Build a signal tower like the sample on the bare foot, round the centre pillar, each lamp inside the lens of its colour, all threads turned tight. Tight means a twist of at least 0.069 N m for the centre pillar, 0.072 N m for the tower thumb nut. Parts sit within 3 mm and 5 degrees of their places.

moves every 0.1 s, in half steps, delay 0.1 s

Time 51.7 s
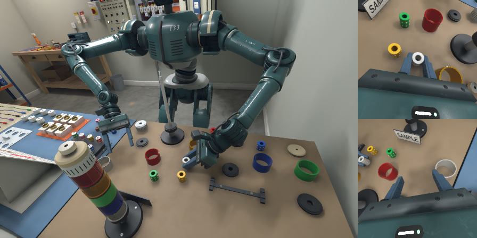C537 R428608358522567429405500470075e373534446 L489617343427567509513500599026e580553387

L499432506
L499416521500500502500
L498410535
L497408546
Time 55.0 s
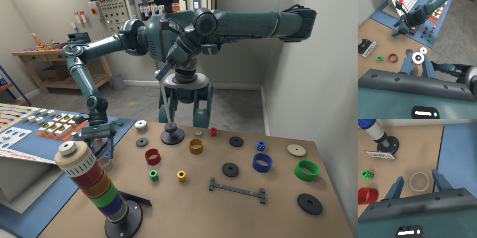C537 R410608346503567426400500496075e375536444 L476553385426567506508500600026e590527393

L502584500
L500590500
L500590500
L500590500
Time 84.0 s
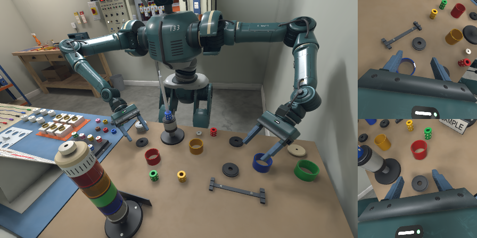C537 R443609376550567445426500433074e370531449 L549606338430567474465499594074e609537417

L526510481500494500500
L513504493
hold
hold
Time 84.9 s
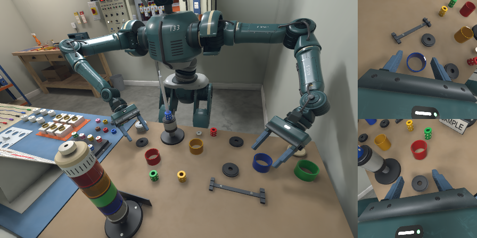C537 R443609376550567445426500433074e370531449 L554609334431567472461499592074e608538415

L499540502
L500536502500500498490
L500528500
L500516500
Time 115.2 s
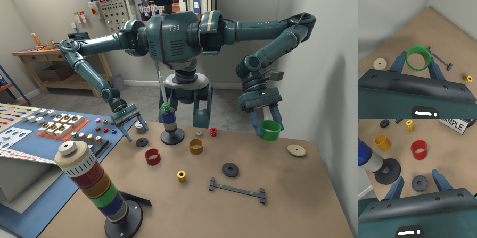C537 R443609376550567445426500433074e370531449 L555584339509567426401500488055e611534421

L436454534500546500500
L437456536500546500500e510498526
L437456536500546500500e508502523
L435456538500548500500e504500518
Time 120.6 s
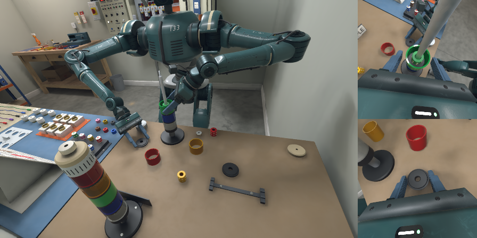C537 R443620377550567445426500433055e370542450 L478580385426567505508500600074e593542396

R502466500 L548464478500500500472
R502446501 L546486450
R507428504e499440502 L535510424
R515416511e496432509 L521532409502498500500
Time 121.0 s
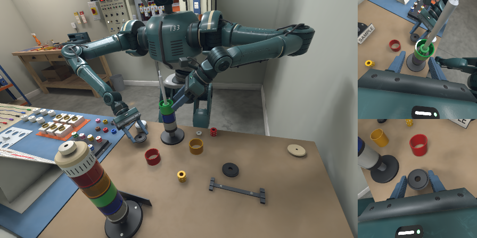C537 R443611377550567445426500433055e370536450 L487576378426567505508500600055e598539401

R525410517e498432511 L509548407
R532406521500502500500e502434510 L500558407500498498500
R537406524e505434511 L495562411
R537408524e509434512 L492564414498498500500
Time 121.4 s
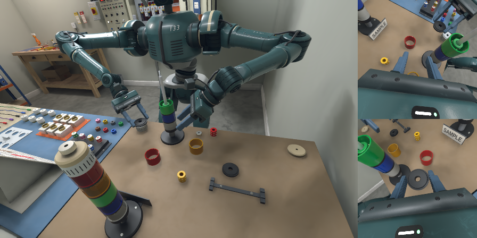C537 R450589381549567444425500434055e370519452 L488588356426567505507499600046e591544394

R536406522500502500500e512432514 L490566414498496500500
R537406524e518428514 L490566414
R537406524e521426518 L489560420
R534408523500502500500e524428521 L491554430500498498500
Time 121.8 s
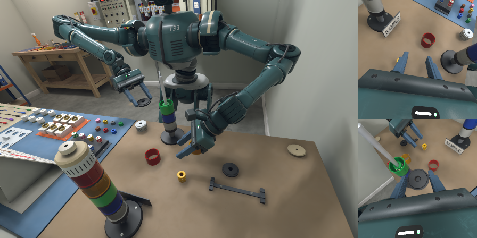C537 R457572386549567444424500435055e372508455 L486600340425567504505500600046e583550389

R534406523e526432525 L493542446
R535406525e525438527 L495526464
R534412523500500500500e523450525 L498514482
R529424520500502500500e519462520 L498506492
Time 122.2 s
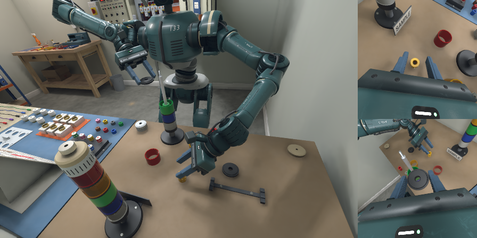C537 R465549391548567443423500436055e379490461 L485607329426567504505500600046e573555384

R522442513e514474515 L500502498500498500500
R514462509
R507480504
R502492501
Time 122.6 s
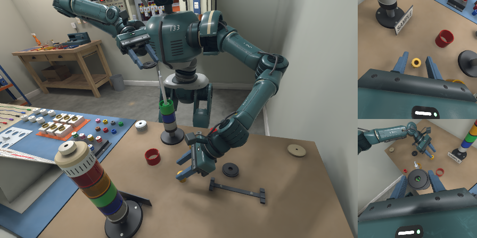C537 R468540394547567443423500436055e381487464 L485608329426567503504500600046e573556384

hold
hold
R508500490 L500506500
R516500480 L500512502
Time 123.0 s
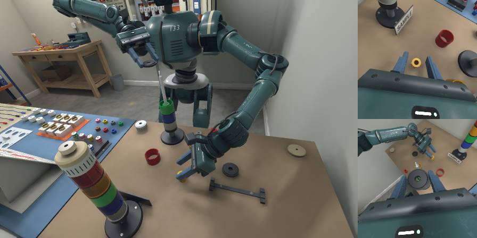C537 R469540393547567442423500436055e381486463 L485608329426567503504500600046e573556384

R530500464 L499524502
R538500454 L499532504
R537506456 L500538502
R527514467 L502536500500500500490
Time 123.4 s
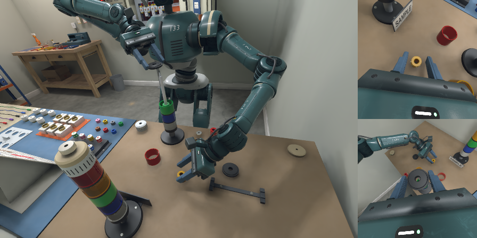C537 R475540385547567443423500436055e386486457 L484613330426567503504500600046e572558384

R514526482e522500478 L500528500
R505532495e512500489 L499516502500500500478
R500538502e506504490 L500508502
R500542502e505510486 L500502500
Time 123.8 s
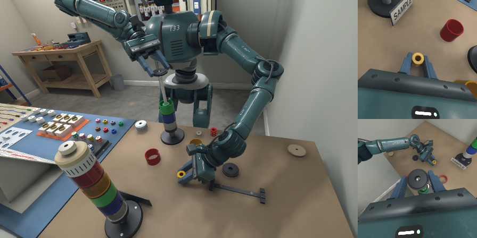C537 R478547382547567442423500436055e391486451 L484618330426567503504500600027e570561385

R500558500e503520477
R500574500e498538466 L500502500500500500496
R500584498e490558457
R500586498e485572456 L500500500
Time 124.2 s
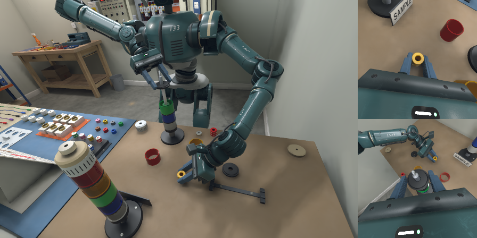C537 R478562382547567443423500436055e391494444 L484618330426567503504500600027e570561385

R500574500e487566464 L500492500
R500556500e490552476 L500478500
R500536500 L500454502
R500522500500500500519 L501436506
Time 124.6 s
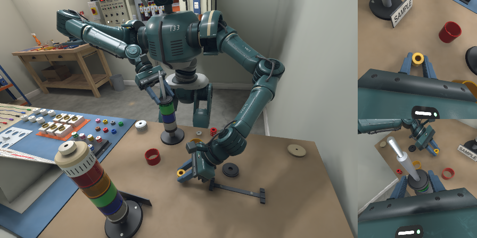C537 R478575382547567443423500436055e389506438 L485614330426567503504500600027e572558385

R500510500 L501422520
L501418539
L503418555500502500500
L503416563e546458520
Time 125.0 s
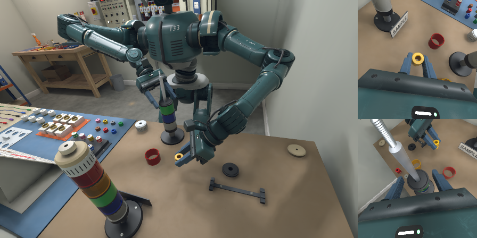C537 R478576382547567443423500436074e388508437 L485597337426567503504500600027e580550387

L503418565e544456522
R498498500 L503418565
R495494505 L503418565502502501500
R491486513 L503418565
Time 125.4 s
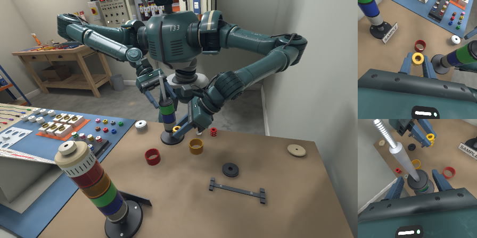C537 R478576382547567443423500436074e388507437 L486581350426567503505500600027e587544391

R479472524 L502418567500504500500
R466460531e474460547 L502418567
R447460521500504500500e469454559 L503418565
R431468502500506500500e468462563 L503418565500502502500
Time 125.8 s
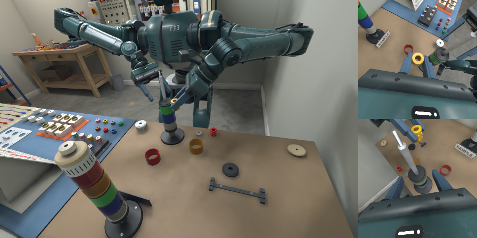C537 R470568388547567442422500437074e383500447 L487562366426567504506501600027e594536396

R418484476500508500500e470476556 L503420565
R416502457500512500500e478490538 L503420565
R430528441500514500500 L503428557502502500500
R454550435500514500500 L501442547
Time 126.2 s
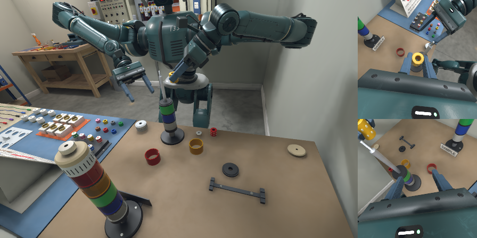C537 R454568380542566438418500443074e378499454 L488545379426567505507500600027e597532399

R483570436502514500500 L500460533
R506578439500514500500e512578438 L501476520
R519582442500512500500 L502488508
R523582443500512500500 L500496502
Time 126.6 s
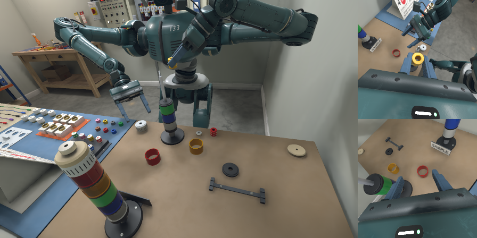C537 R453584367537567435413500451074e380514442 L488539384426567506507500600027e596530399

R524582445500512500500e533582447
R522580445498512500500e540578451
R521572452498512500500
R517560461500510500500
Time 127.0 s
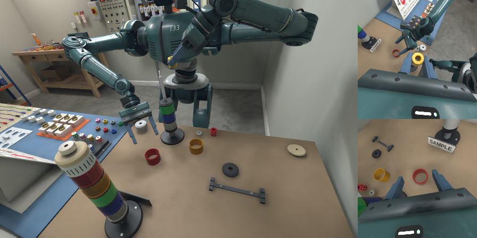C537 R457601355531567432409500459074e387530432 L488539384426567506508500600027e596530399

R512542472500506500500
R508524482
R504510493
R501502498500502500500
